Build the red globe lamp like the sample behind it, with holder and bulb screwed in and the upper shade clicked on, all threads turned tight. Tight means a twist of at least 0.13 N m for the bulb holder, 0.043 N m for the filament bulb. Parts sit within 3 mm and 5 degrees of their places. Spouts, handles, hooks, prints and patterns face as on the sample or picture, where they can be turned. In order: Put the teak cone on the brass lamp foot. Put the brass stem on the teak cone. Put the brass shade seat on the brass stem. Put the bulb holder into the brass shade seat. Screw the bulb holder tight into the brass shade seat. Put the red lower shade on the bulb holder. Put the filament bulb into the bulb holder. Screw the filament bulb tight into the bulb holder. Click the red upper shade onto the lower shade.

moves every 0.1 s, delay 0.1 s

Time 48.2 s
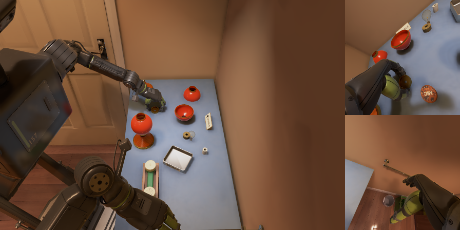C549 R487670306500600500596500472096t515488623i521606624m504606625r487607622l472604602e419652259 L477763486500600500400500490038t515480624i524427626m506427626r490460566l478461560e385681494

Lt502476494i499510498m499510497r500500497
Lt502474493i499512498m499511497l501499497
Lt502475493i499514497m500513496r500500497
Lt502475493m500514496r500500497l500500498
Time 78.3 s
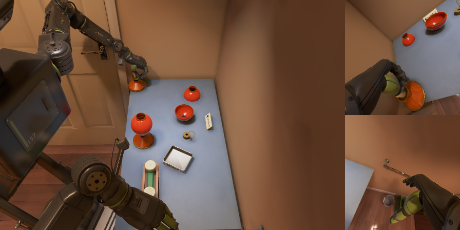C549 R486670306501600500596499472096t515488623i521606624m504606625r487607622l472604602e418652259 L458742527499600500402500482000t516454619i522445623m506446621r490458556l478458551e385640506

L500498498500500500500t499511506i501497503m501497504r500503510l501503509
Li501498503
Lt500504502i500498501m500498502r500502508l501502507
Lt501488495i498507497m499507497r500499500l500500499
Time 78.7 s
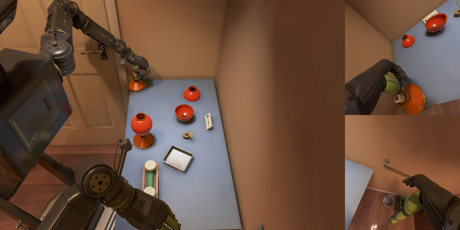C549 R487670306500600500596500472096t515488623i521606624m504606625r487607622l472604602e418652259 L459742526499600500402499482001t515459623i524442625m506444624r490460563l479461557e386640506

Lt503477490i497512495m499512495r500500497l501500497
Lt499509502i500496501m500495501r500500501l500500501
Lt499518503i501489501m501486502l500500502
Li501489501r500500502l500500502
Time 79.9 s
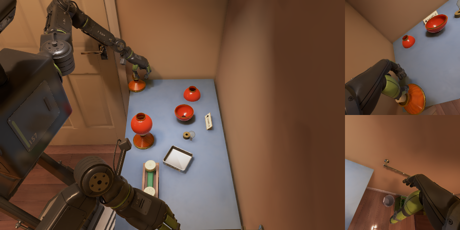C549 R487670306500600500596500472096t515488623i521606624m504606625r487607622l472604602e418652259 L459741526499600500402499482023t515472624i524434625m507434625r490460566l478461560e386639506

L500485499
L500487499
L500490499
L500493500
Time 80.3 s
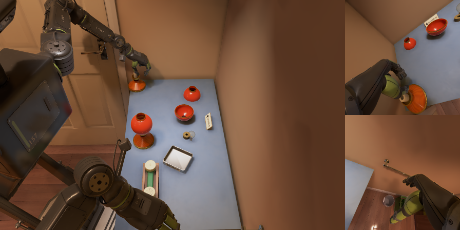C549 R487670306500600500596500472096t515488623i521606624m504606625r487607622l472604602e418652259 L459735526499600500402499482023t515472624i524434625m507434625r490460566l478461560e385634506

L499496500
hold
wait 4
L499499498
hold
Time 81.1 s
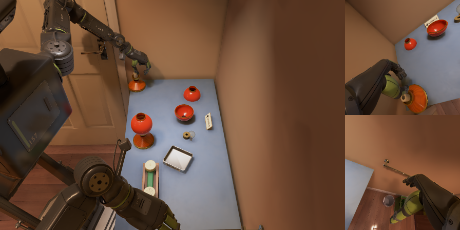C549 R487670306500600500596500472096t515488623i521606624m504606625r487607622l472604602e418652259 L459734526499600500402499482023t515472624i524434625m507434625r490460566l478461560e385633505

hold
L500496499t500503500i500497500m500497500
L500494499500498499500t500505500i500495500m500495500
L500490500501495499500
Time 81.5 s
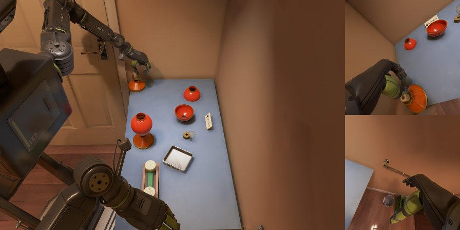C549 R487670306500600500596500472096t515488623i521606624m504606625r487607622l472604602e418652259 L459734526499600500402499482023t515472624i524434625m507434625r490460566l478461560e385632505

L500488499501492500500
L502488496500489500500
L503490494500487500500e538467496
L505492493500484500500e540472494
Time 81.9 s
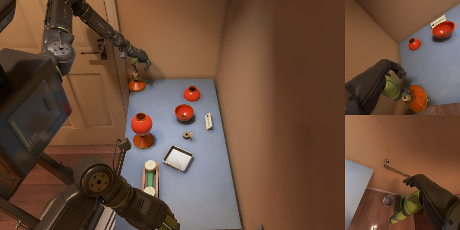C549 R487670306500600500596500472096t515488623i521606624m504606625r487607622l472604602e418652259 L459730526500600501404500471032t515476624i524429625m507429625r490460566l479461560e393621505

L505493492500482500500e538478493
L506494491500481500500e533484493
L506496491501480500500e527489494
L506496490501477500500e528492493
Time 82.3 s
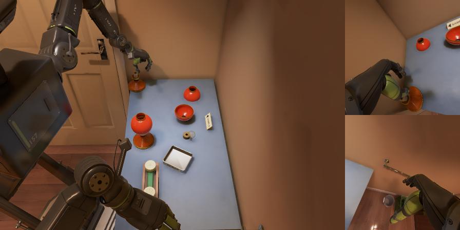C549 R487670306500600500596500472096t515488623i521606624m504606625r487607622l472604602e419652259 L462727523500600500415500448032t515477624i524429625m507429625r490460566l479461560e409611502

L506496491500474500500
L507496490500471500500
L507496490501469500500
L506496492501467500500
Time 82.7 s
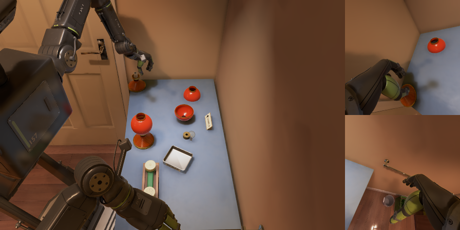C549 R487670306500600500596500472096t515488623i521606624m504606625r487607622l472604602e418652259 L466726519500600500440501420032t515477624i524429625m507429625r490460566l479461560e420608499

L504497493500466500500
L503498495500465500500
L501498497501465500500
L500498498501466500500
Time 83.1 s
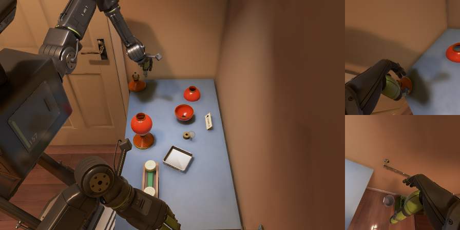C549 R487670306500600500596500472096t515488623i521606624m504606625r487607622l472604602e419652259 L468725516500600500486500401032t515477624i524429625m507429625r490460566l479461560e426612500

L499498499500467499500
L499499499500469499500
L499499499501471500500
L499499499501475500500
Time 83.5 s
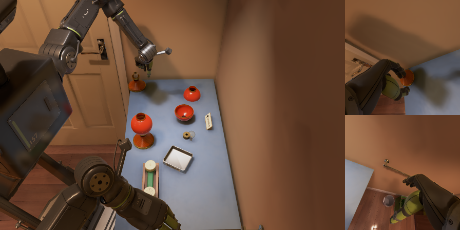C549 R487670306500600500596500472096t515488623i521606624m504606625r487607622l472604602e418652259 L468725515500600500535500406032t515477624i524429625m507429625r490460566l479461560e427621502

L499499500500481500500
L499498500500489500500
hold
hold
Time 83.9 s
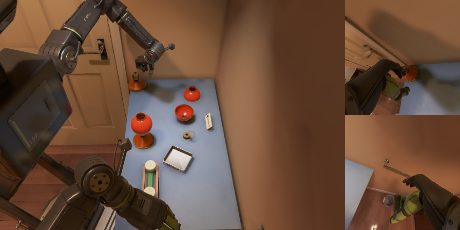C549 R487670306500600500596500472096t515488623i521606624m504606625r487607622l472604602e418652259 L468725515500600500561500421032t515477624i524429625m507429625r490460566l479461560e427627503

L499499500500500500500
hold
hold
L501499498500501500500
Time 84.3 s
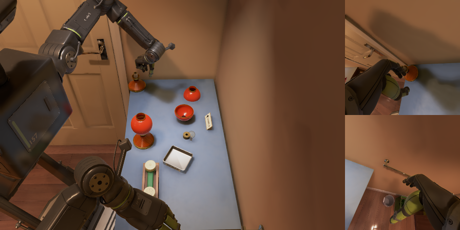C549 R487670306500600500596500472096t515488623i521606624m504606625r487607622l472604602e418652259 L468725515500600500562500421032t515477624i524429625m507429625r490460566l479461560e428627503

L505501494499504499500
L511503489498507499500
L516505485497509499500
L520506481496512499500e506517500
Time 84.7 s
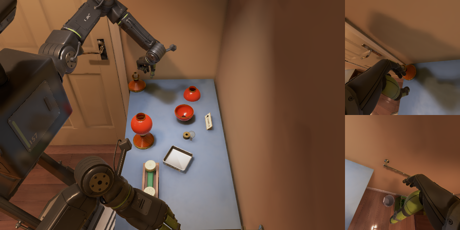C549 R487670306500600500596500472096t515488623i521606624m504606625r487607622l472604602e418652259 L471726512500600499557499418032t515477624i524429625m507429625r490460566l479461560e428629503

L524506477496514498500e505519500
L527505474496516497500e504524500
L530504472495517496500
L531501472496517495500
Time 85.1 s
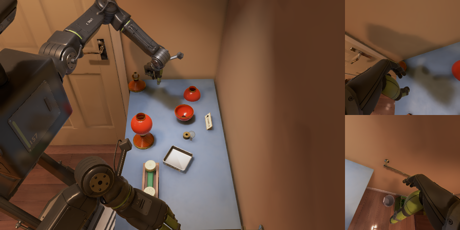C549 R487670306500600500596500472096t515488623i521606624m504606625r487607622l472604602e418652259 L482729503502600493539492408032t515477624i524429625m507429625r490460566l479461560e430638504

L532498473496516494500e499534498
L530496476497515493500e497539496
L526493482499513492500e493540495
L523490489500511492500e492540493
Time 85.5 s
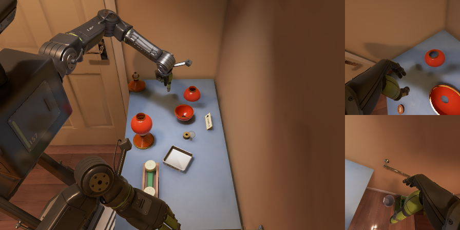C549 R487670306500600500596500472096t515488623i521606624m504606625r487607622l472604602e418652259 L496728492507599486515485402032t515477624i524429625m507429625r490460566l479461560e430653503

L518488497500508492500e489541491
L511487506501504493500e486540490
L503487515503500494500e484539488
L495489524504497495500e482538486
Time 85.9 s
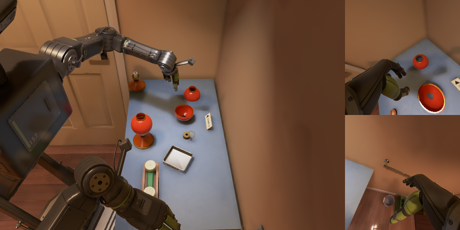C549 R487670306500600500596500472096t515488623i521606624m504606625r487607622l472604602e418652259 L504724490515598485501485401032t515477624i524429625m507429625r490460566l479461560e425670499

L485492531504494497500e479537484
L475496536504492500500e478534483
L466498538504490502500e477530483
L459501538504488503500e477526483
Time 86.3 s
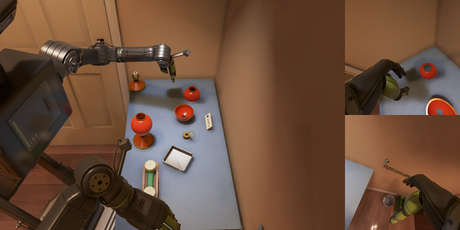C549 R487670306500600500596500472096t515488623i521606624m504606625r487607622l472604602e418652259 L499721504520598491508489401032t515477624i524429625m507429625r490460566l479461560e416686493

L453504536504487505500e478523482
L449505533503487506500e479520483
L448506529502487507500e480517484
L450506523501488507500e482514485
